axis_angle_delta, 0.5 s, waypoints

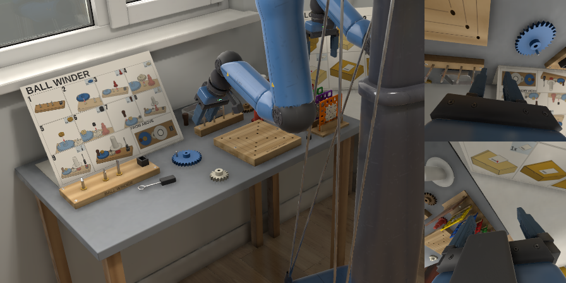R 550 -177 164, 0 0 -100, 0 -100 0, 94. L 402 302 94, 45 27 -85, -32 94 12, 37. Base. Camera -1037 717 776, 85 -26 -45, -33 -94 -7

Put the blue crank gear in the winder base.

right position: 0.0 0.0 0.0
left position: -2.3 3.0 -1.0; rotation: 0.47 0.42 -0.77 48.8
base: 0.0 0.0 0.0
